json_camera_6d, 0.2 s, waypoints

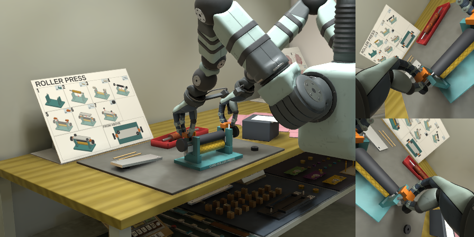R 170 13 1648, 1 98 22, -69 -15 71, 19, tips 13 23 104, 20 55 105, 5 55 105, -9 36 47. L 27 43 1522, 2 98 21, 65 14 -74, 19, tips 13 -24 104, 20 -56 105, 6 -55 105, -8 -36 47. Base. Camera 493, -2 -98 -22
{"right": {"position": [0.170, 0.013, 1.648], "rotation": [-0.727, 0.157, -0.668, -0.686, -0.148, 0.712], "gripper": 0.019, "thumb": [0.013, 0.023, 0.104], "index": [0.020, 0.055, 0.105], "middle": [0.005, 0.055, 0.105], "ring": [-0.009, 0.036, 0.047]}, "left": {"position": [0.027, 0.043, 1.522], "rotation": [0.757, -0.155, 0.635, 0.653, 0.145, -0.743], "gripper": 0.019, "thumb": [0.013, -0.024, 0.104], "index": [0.020, -0.056, 0.105], "middle": [0.006, -0.055, 0.105], "ring": [-0.008, -0.036, 0.047]}, "base": [0.000, 0.000, 0.000]}

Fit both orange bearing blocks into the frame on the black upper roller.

{"right": {"position": [0.168, 0.015, 1.646], "rotation": [-0.727, 0.157, -0.669, -0.687, -0.148, 0.712], "gripper": 0.005, "thumb": [0.014, 0.039, 0.099], "index": [0.019, 0.047, 0.103], "middle": [0.005, 0.048, 0.103], "ring": [-0.009, 0.035, 0.048]}, "left": {"position": [0.029, 0.045, 1.523], "rotation": [0.757, -0.155, 0.635, 0.653, 0.144, -0.744], "gripper": 0.005, "thumb": [0.014, -0.037, 0.100], "index": [0.019, -0.048, 0.103], "middle": [0.005, -0.047, 0.102], "ring": [-0.008, -0.036, 0.047]}, "base": [0.000, 0.000, 0.000]}
